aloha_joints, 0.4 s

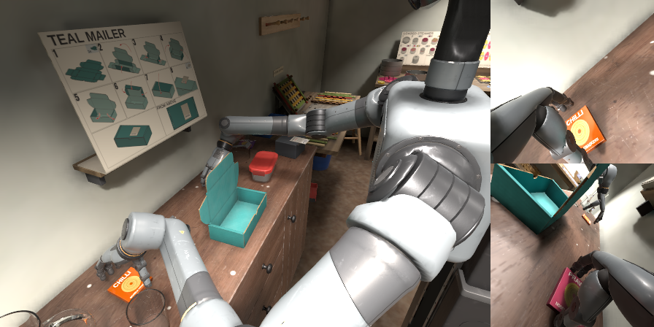R joints 49 35 -34 53 89 -71 -84, 678 -225 16, 17 2 -99, 4 100 2, 79, tips 16 0 124, 28 94 125, 6 97 125, -17 98 122. L joints 30 52 -43 96 30 -59 46, 643 276 42, 0 7 -100, -100 -1 0, 96, tips 17 11 123, 29 -104 124, 6 -105 125, -18 -105 121. Torso joints 662. Base. Camera 155 559 626, 39 -78 -49, -90 -43 -4
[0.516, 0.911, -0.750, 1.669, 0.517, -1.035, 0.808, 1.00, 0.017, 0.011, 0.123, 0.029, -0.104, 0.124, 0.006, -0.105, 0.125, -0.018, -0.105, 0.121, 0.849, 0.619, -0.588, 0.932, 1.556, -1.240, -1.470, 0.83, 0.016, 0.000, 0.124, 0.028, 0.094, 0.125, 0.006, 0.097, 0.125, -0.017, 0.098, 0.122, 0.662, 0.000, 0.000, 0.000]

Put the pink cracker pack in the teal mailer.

[0.517, 0.909, -0.751, 1.666, 0.518, -1.034, 0.806, 1.00, 0.017, 0.010, 0.123, 0.029, -0.104, 0.124, 0.006, -0.105, 0.125, -0.018, -0.105, 0.121, 0.851, 0.617, -0.588, 0.925, 1.557, -1.240, -1.474, 0.64, 0.017, 0.013, 0.124, 0.027, 0.088, 0.126, 0.006, 0.093, 0.125, -0.016, 0.091, 0.121, 0.662, 0.000, 0.000, 0.000]
